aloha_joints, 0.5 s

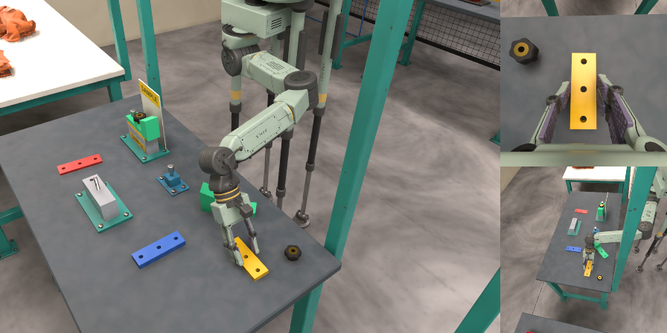R joints -77 98 99 81 111 79 -86, 724 481 828, 10 49 -87, 98 -20 0, 43. Torso joints 618. Base. Camera 1211 902 1632, -59 -50 -63, -67 74 3
[-1.344, 1.711, 1.727, 1.406, 1.931, 1.378, -1.495, 0.36, 0.618, 0.000, 0.000, 0.000]

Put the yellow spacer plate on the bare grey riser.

[-1.343, 1.746, 1.699, 1.408, 1.900, 1.409, -1.481, 0.25, 0.618, 0.000, 0.000, 0.000]
